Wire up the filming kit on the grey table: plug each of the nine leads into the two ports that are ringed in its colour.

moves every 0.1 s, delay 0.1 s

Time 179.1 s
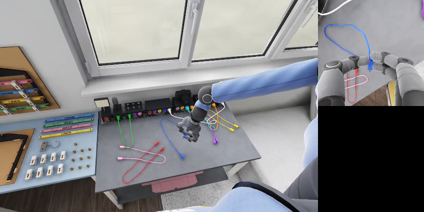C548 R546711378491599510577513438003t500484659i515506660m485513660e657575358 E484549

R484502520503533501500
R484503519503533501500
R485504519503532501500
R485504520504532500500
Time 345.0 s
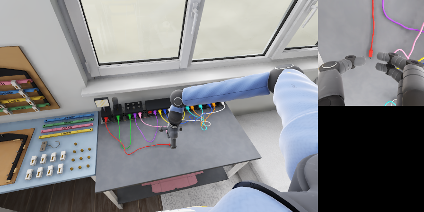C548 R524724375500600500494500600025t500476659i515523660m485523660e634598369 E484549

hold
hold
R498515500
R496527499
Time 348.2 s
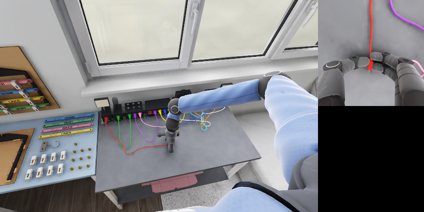C548 R522739375500600500495500600003t500485657i515507660m485513659e628605369 E484549

Rt500514492i500488493m500488494
R499495500i500487493m500487494
R495484502
R493477504499497500500
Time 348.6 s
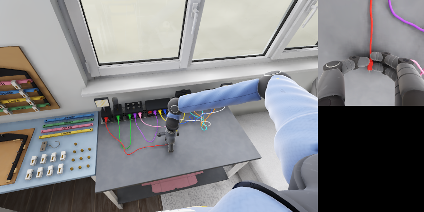C548 R522737375500600500495500600003t500485658i515507660m485513660e628605369 E484549

R492476504498492500500e463487523
R491475504496484500500e459485525
R490473508495477500500e454481528
R488474512493472499500t500515491i500486492m500486492e447481530
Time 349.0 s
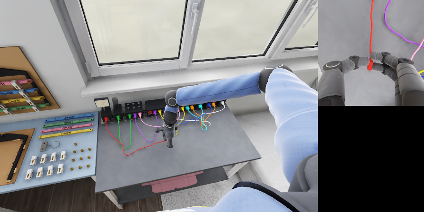C548 R518726377501600497479503598003t500485658i515507660m485513660e627599372 E484549

R486474517492469498500t500517489i500484490m500484491e437478533
R483480522492469498500t500519488i500483489m500483490e428481533
R481487528493468497500t500520487i500482489m500482490e419478534
R480494529494468496500e406467536
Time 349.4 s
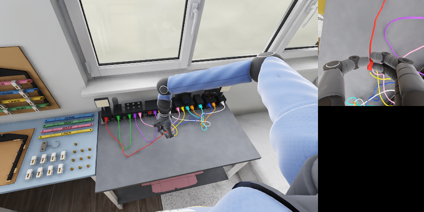C548 R513716383505599490444511582003t500485658i515507660m485513660e617591379 E484549

R478497531494468495500e394457535
R477500532495468495500e390464528
R477504530496468494500
R477507528497468494500
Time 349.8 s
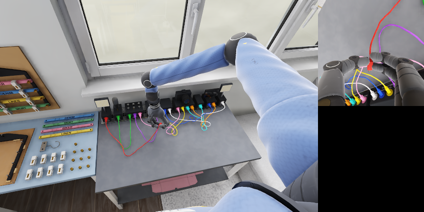C548 R503714396518597486412523542003t500485658i515507660m485513660e592577389 E484549

R478510528497468494500
R482512528498469494500
R486514527500471494500
R490515524501476495500e418502493
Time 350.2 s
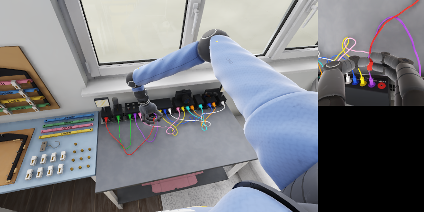C548 R495718408531595494405531499002t500485658i515506660m485513660e566575392 E484549

R493516520501483496500
R496516519501490498500
R497516518
R499512514
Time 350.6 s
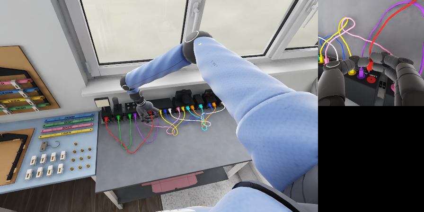C548 R492723416537593501409536480002t500485658i515506660m485513660e552576391 E484549

R501507507t500519489i500484490m500483491
Rt500517490i500485491m500485492
Rt500515492i500487493m500487493
Ri500487492
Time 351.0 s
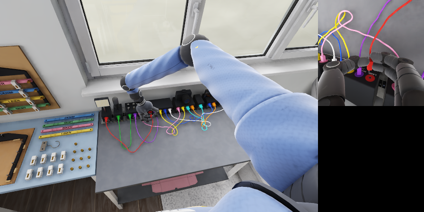C548 R492726420537593502409536479003t500485658i515507661m485513661e549579390 E484549

Rt500515491
hold
R503501500
hold
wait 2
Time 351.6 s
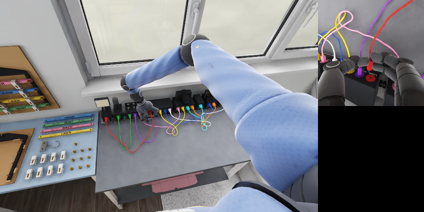C548 R492726420536593502409536479003t500485658i515507661m485513661e550578390 E484549

R500502505499499501500
R498503509499499502500
R497504511499499502500
R497505510499499502500
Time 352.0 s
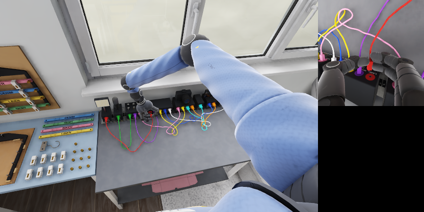C548 R491726422535594501409535478003t500485658i515507661m485513661e549579390 E484549

R498504508
R500504506500500501500t500516490i500486491m500486492
R500504505t500518489i500484490m500484491
R500504505t500520487i500483489m500483490
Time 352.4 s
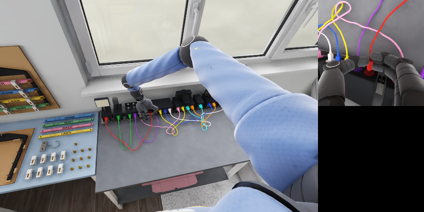C548 R490727425533594501408533477003t500485658i515507661m485513661e549580390 E484549

R500504505t500521486i500482488m500482489
R500504505
R500503506
R500503507
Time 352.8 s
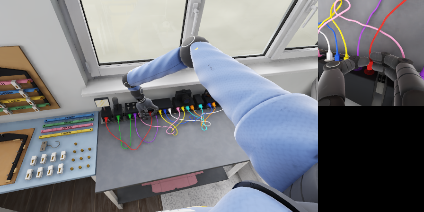C548 R489727427532595501408531477002t500485658i515506660m485513661e549580390 E484549

hold
R500502505
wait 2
R499502508
R499502511
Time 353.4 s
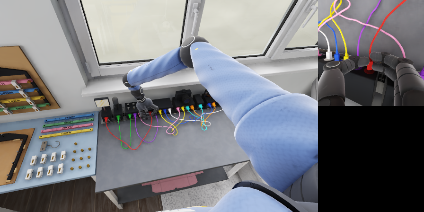C548 R489727427532595501408531477002t500485658i515506660m485513661e549580390 E484549

R498502513
R498502514
R499501512499501498500
R499501511498501497500
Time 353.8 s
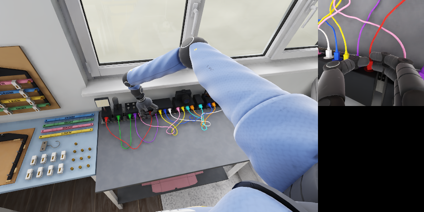C548 R489727429531595501408531476002t500485658i515506660m485512661e548581391 E484549

R500501508
R501502505502502498500
R501502504
hold
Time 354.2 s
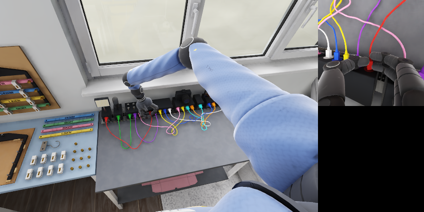C548 R489727429531595501408531477002t500485659i515506660m485512661e548581390 E484549

hold
R501502502
R501502500
R502502499
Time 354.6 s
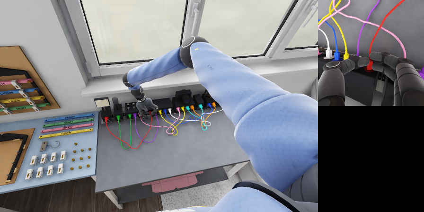C548 R489727428531595501408531477002t500485658i515506660m485512661e549581390 E484549

hold
hold
R501502501t500521486e452503490
R501502502t500515491i500490493m500488492
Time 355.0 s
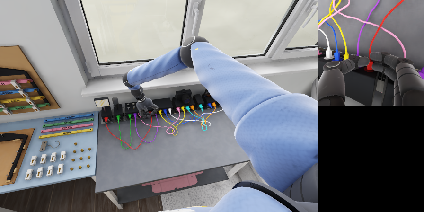C548 R489727428531595501408531477002t500485658i515506660m485513661e549580390 E484549

Rt500502497i500505498m500500497
Rt500493500i500515500m500509499
R501502501t500491501i500516500m500510499
R501501499t500491501m500510499
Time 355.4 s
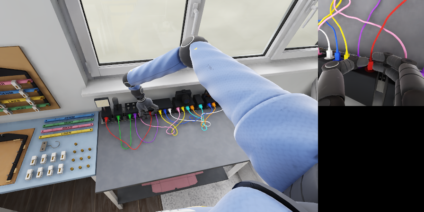C548 R489727428532595501408531477012t500481658i515515660m485515660e548580390 E484549

R501494490t500496500i500505500m500510499
R503486479t500499500i500501500m500510500
R508477467500500500500t500501500m500508501
R512471459500500503500m500501501
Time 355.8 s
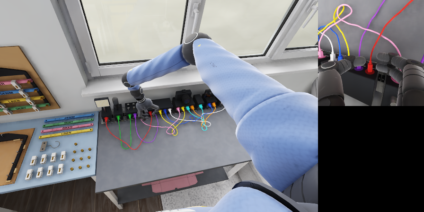C548 R490723422532595501408532478027t500475659i515523660m485525659e551577390 E484549

R515466454499500506500m500497501e511473505
R515464452498501508500m500496500e514472504
R514462453498501509500
R514462454498501509500
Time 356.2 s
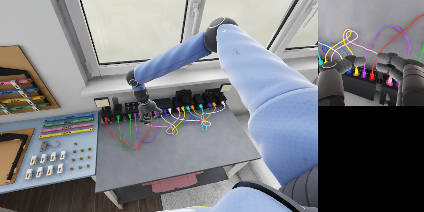C548 R494708403523597502405523478025t500476659i515523660m485524660e571566393 E484549

R513462454499501509500m500499500
R513462454499501510500e508477500
R513462455498501510500
R513464458498501509500
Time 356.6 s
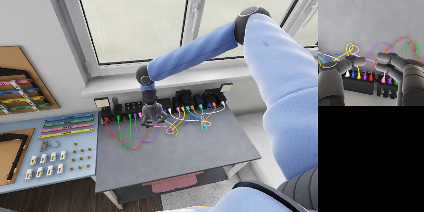C548 R498691384510599502403510479024t500476659i515523660m485523660e593557391 E484549

R511471465498501507500
R509477472498500506500
R506488485
hold
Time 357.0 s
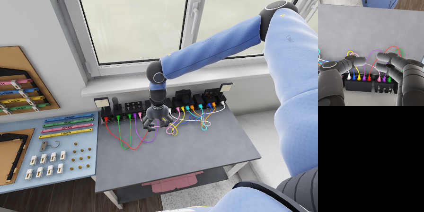C548 R501679370500600501402501479024t500476659i515523660m485523660e609552388 E484549

R501502501
hold
hold
hold
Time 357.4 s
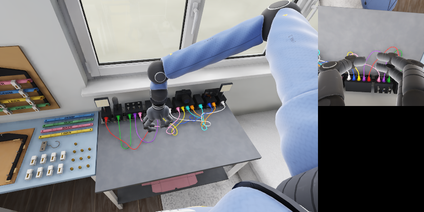C548 R501679369500600500402500479024t500476659i515523660m485523660e611552387 E484549

hold
hold
hold
hold
hold
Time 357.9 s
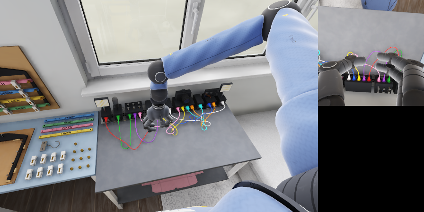C548 R501679370500600500402500480024t500476659i515523660m485523660e611552387 E484549

hold
hold
hold
hold
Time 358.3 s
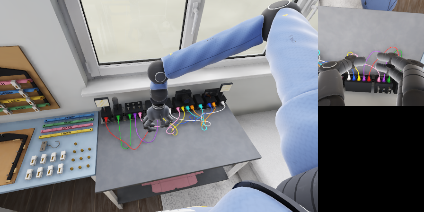C548 R501679369500600500402500480024t500476659i515523660m485523660e611552387 E484549

done
